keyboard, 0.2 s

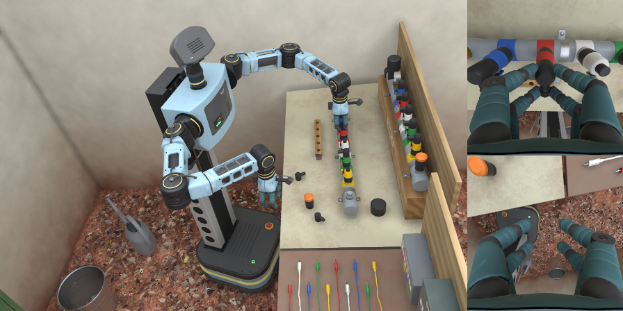R -96 1164 1004, 0 100 0, -30 0 -95, 35, tips 18 -25 131, 19 26 131, -19 25 131, -19 -25 131. L 228 1218 1426, -1 100 1, -11 1 -99, 15, tips 19 15 128, 19 -16 130, -19 -11 130, -19 11 130. Base. Camera 1380, -14 67 73, 98 20 0

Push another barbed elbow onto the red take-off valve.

R> d1 f1 L> d1 r6 s1 x14
